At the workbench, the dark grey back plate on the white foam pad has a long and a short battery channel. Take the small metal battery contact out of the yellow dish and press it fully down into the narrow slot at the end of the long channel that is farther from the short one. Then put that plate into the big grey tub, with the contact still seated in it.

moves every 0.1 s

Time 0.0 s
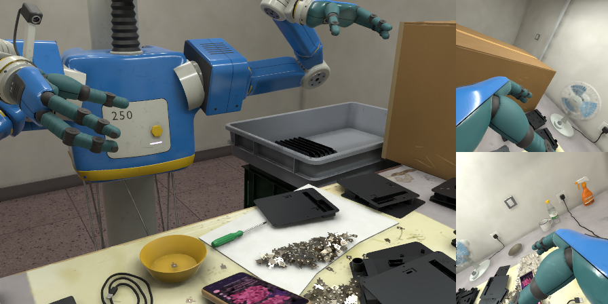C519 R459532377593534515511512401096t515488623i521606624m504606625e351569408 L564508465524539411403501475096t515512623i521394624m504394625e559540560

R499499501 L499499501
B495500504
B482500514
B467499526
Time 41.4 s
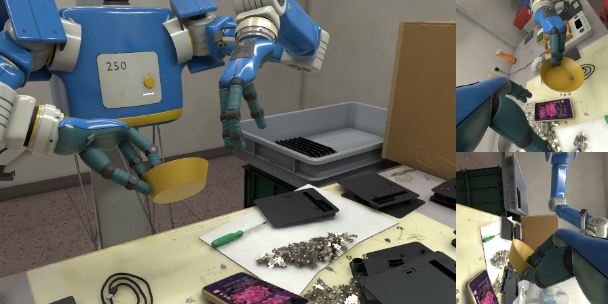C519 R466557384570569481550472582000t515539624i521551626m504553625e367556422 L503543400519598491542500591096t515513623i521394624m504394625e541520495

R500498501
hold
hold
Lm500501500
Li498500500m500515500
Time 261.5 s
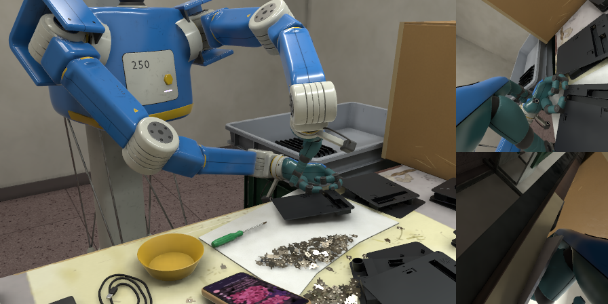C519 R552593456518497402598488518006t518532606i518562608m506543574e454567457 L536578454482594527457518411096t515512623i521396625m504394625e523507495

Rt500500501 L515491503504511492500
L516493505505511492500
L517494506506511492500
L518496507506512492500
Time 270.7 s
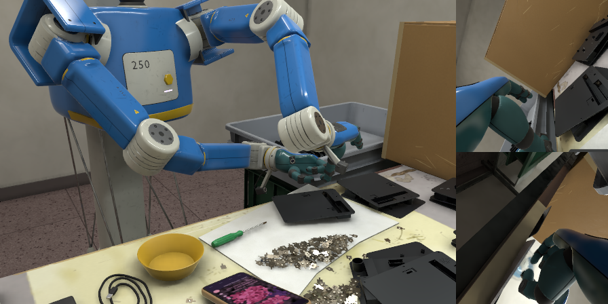C519 R548590464518497402598488518005t518532607i518562608m506543574e454568458 L561579464522583551431551448096t515512623i521396625m504394625e524505495

L499503501
L500507501
L501509501
L501508501
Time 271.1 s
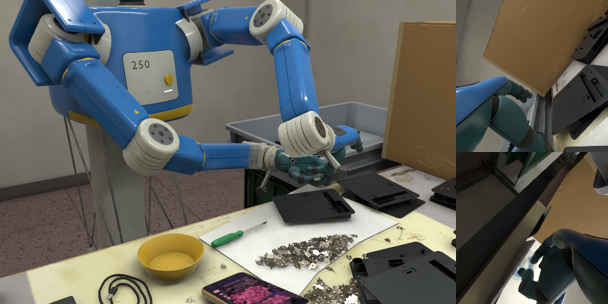C519 R548590464518497402598488518005t518532607i518562608m506543574e454568458 L561581464522583551431551448096t515512623i521396625m504394625e524508495

L501506501
L500504501
hold
hold
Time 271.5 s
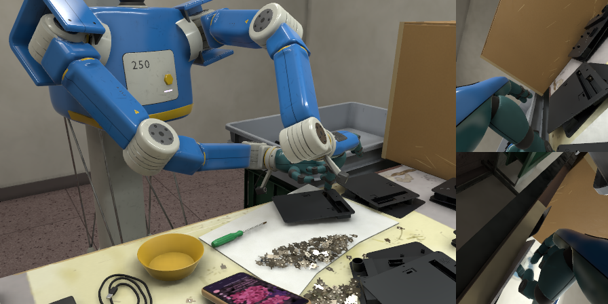C519 R548590464518497402598488518005t518532607i518562608m506543574e454568458 L562584465522583551431551448096t515512623i521396625m504394625e523510495

hold
hold
hold
hold
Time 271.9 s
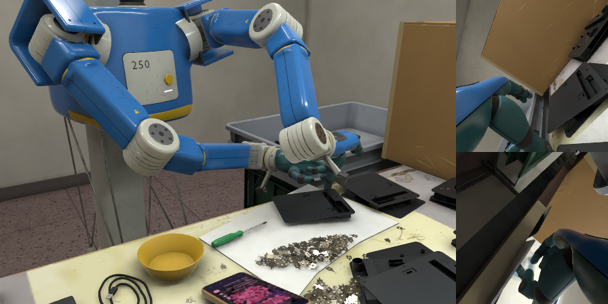C519 R548590464518497402598488518005t518532607i518562608m506543574e454568458 L562584465522583551431551448096t515512623i521396625m504394625e523510495

hold
hold
hold
hold
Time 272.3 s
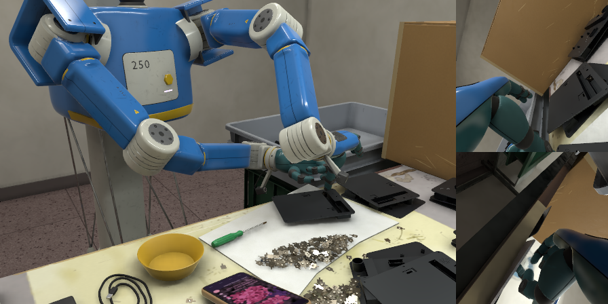C519 R548590464518497402598488518005t518532607i518562608m506543574e454568458 L562584465522583551431551448096t515512623i521396625m504394625e523510495

hold
hold
hold
hold
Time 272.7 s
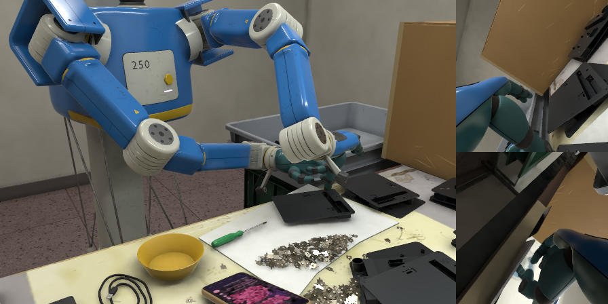C519 R548590464518497402598488518005t518532607i518562608m506543574e454568458 L562584465522583551431551448096t515512623i521396625m504394625e523510495

hold
hold
L499499501
hold
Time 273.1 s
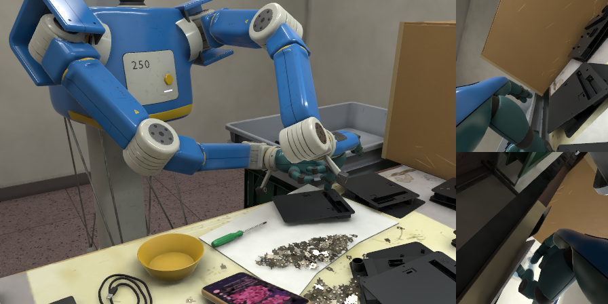C519 R548590464518497402598488518005t518532607i518562608m506543574e454568458 L562584465522583551431551448096t515512623i521396625m504394625e523510495

L499500501
hold
hold
L498499500
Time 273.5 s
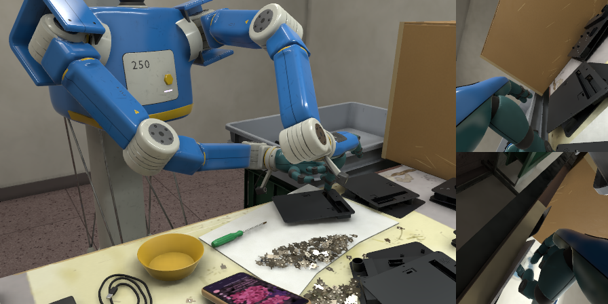C519 R548590464518497402598488518005t518532607i518562608m506543574e454568458 L562584465522583551431551448096t515512623i521396625m504394625e523510495

hold
hold
L498499500
hold
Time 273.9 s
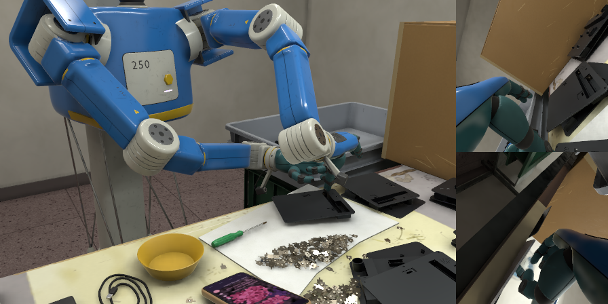C519 R548590464518497402598488518005t518532607i518562608m506543574e454568458 L562584465522583551431551448096t515512623i521396625m504394625e523510495

L497498501
hold
hold
hold
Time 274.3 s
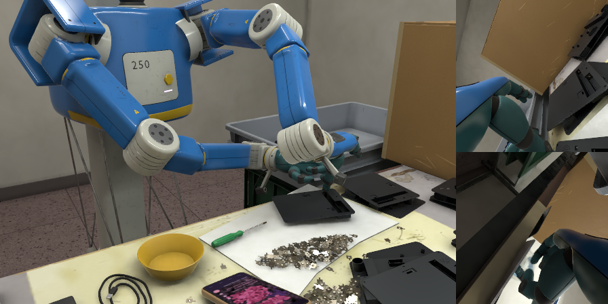C519 R548590464518497402598488518005t518532607i518562608m506543574e454568458 L561584465522583551431551448096t515512623i521396625m504394625e523510495

L499499500
hold
hold
hold
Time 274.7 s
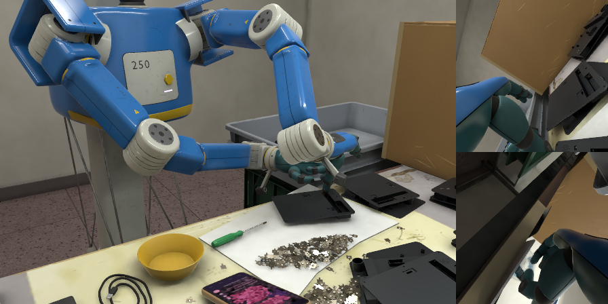C519 R548590464518497402598488518005t518532607i518562608m506543574e454568458 L561585464522583551431551448096t515512623i521396625m504394625e523510495

hold
hold
hold
hold
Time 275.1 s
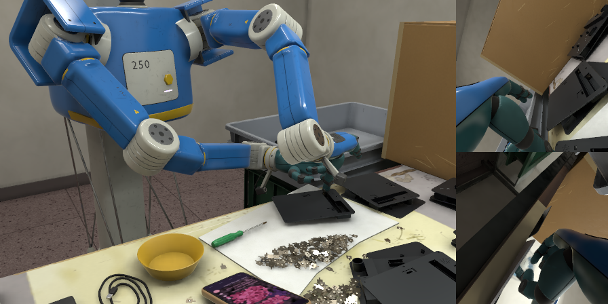C519 R548590464518497402598488518005t518532607i518562608m506543574e454568458 L561585465522583551431551448096t515512623i521396625m504394625e523510495

hold
hold
hold
hold
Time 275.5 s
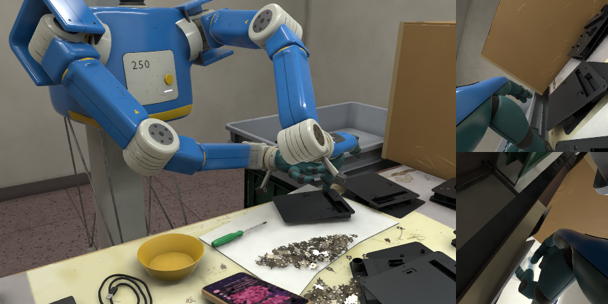C519 R548590464518497402598488518005t518532607i518562608m506543574e454568458 L561585465522583551431550448096t515512623i521396625m504394625e523510495

hold
hold
hold
L498498500
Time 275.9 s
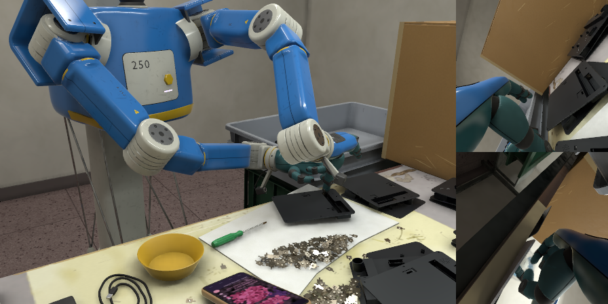C519 R548590464518497402598488518005t518532607i518562608m506543574e454568458 L561585465522583551431550448096t515512623i521396625m504394625e523510495

hold
L497499500
hold
L498499501
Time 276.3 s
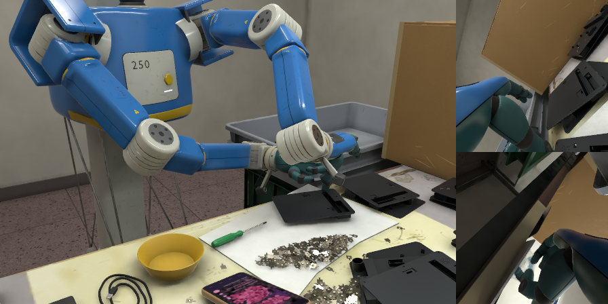C519 R548590464518497402598488518005t518532607i518562608m506543574e454568458 L561585464522583551431551448096t515512623i521396625m504394625e523510495

hold
hold
hold
hold
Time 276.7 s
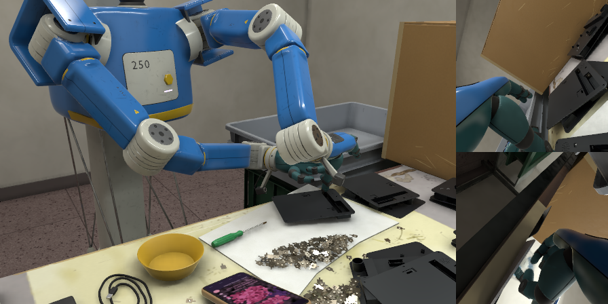C519 R548590464518497402598488518005t518532607i518562608m506543574e454568458 L561585464522583551431550448096t515512623i521396625m504394625e523510495

hold
hold
hold
hold
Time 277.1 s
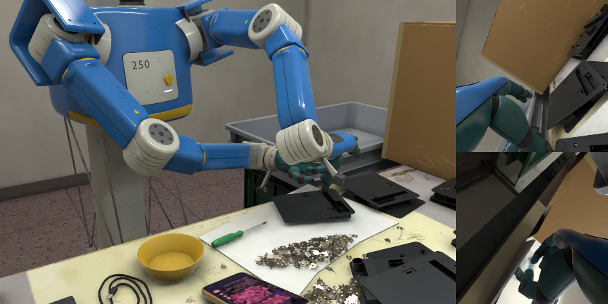C519 R548590464518497402598488518005t518532607i518562608m506543574e454568458 L561585464522583551431551448096t515512623i521396625m504394625e523510495

hold
hold
hold
hold
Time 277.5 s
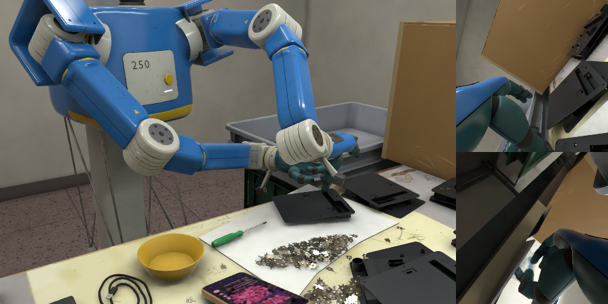C519 R548590464518497402598488518005t518532607i518562608m506543574e454568458 L561585464522583551431551448096t515512623i521396625m504394625e523510495

hold
hold
hold
L498498500
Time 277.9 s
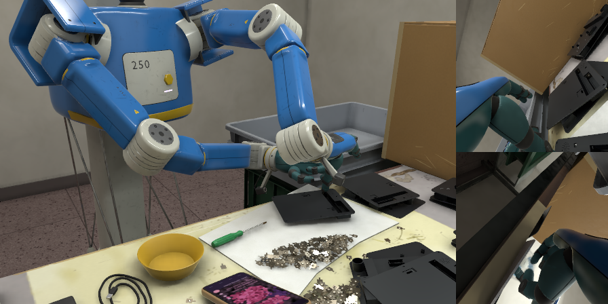C519 R548590464518497402598488518005t518532607i518562608m506543574e454568458 L561585464522583551431551448096t515512623i521396625m504394625e523510495

hold
hold
L498498501
hold
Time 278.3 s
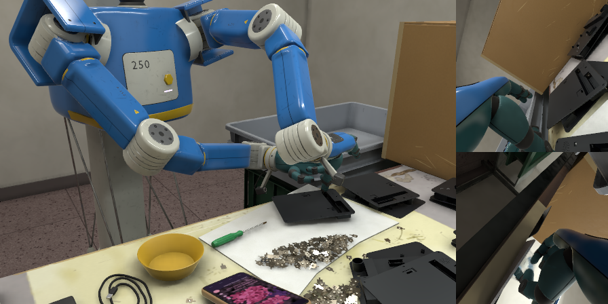C519 R548590464518497402598488518005t518532607i518562608m506543574e454568458 L560585464522583551431551448096t515512623i521396625m504394625e523510495

L498498501
hold
hold
hold
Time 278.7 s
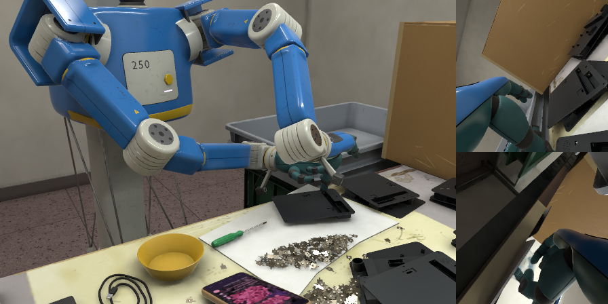C519 R548590464518497402598488518005t518532607i518562608m506543574e454568458 L560584464522583551431551448096t515512623i521396625m504394625e523510495

L499499500
hold
hold
hold
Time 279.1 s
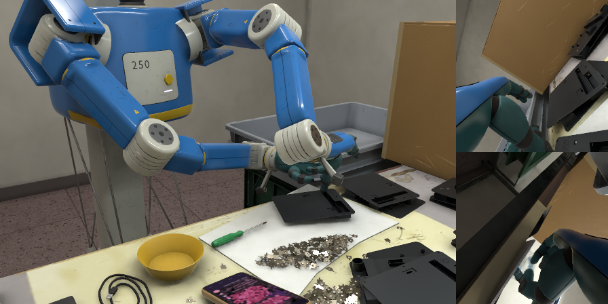C519 R548590464518497402598488518005t518532607i518562608m506543574e454568458 L560585464522583551431551448096t515512623i521396625m504394625e523510495

hold
hold
hold
hold
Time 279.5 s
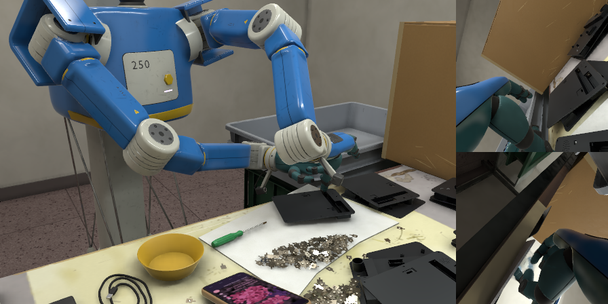C519 R548590464518497402598488518005t518532607i518562608m506543574e454568458 L560585464522583551431551448096t515512623i521396625m504394625e523510495

hold
hold
hold
hold
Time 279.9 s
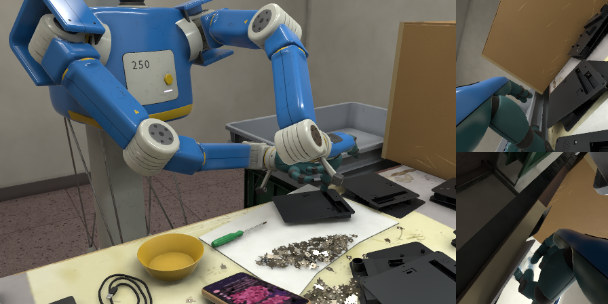C519 R548590464518497402598488518005t518532607i518562608m506543574e454568458 L560585464522583551431551448096t515512623i521396625m504394625e523510495

hold
hold
L498498501
hold
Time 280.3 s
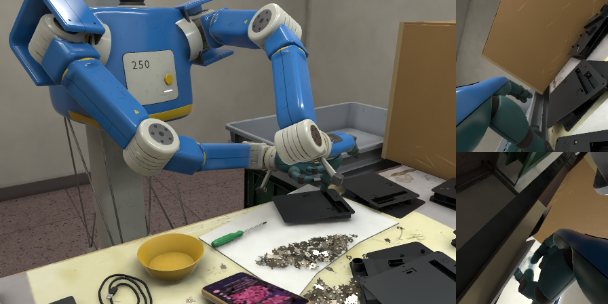C519 R548590464518497402598488518005t518532607i518562608m506543574e454568458 L560585464522583551431551448096t515512623i521396625m504394625e523510495

L498498500
L498499500
hold
L498499501
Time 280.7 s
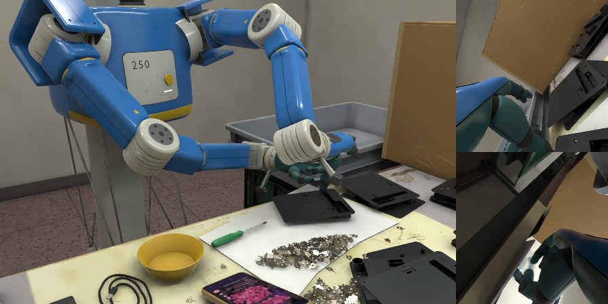C519 R548590464518497402598488518005t518532607i518562608m506543574e454568458 L559585464522583551431551448096t515512623i521396625m504394625e523510494

hold
hold
hold
hold
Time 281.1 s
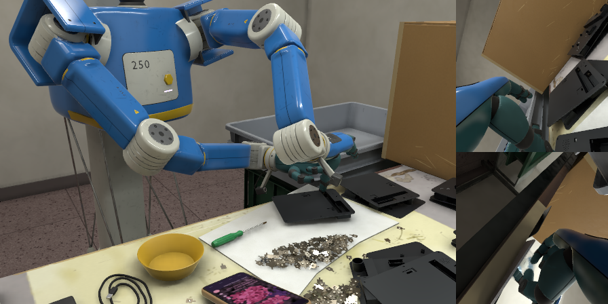C519 R548590464518497402598488518005t518532607i518562608m506543574e454568458 L559585464522583551431550448096t515512623i521396625m504394625e523510494

hold
hold
hold
hold
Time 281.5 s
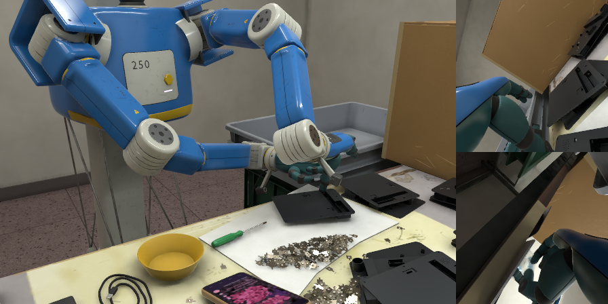C519 R548590464518497402598488518005t518532607i518562608m506543574e454568458 L559585464522583551431550448096t515512623i521396625m504394625e523510494

hold
hold
hold
hold
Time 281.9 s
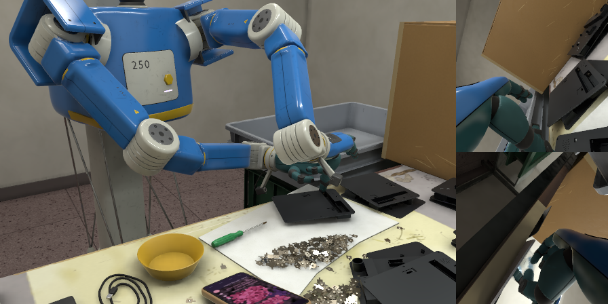C519 R548590464518497402598488518005t518532607i518562608m506543574e454568458 L559585464522583551431550448096t515512623i521396625m504394625e523510494

hold
hold
hold
hold
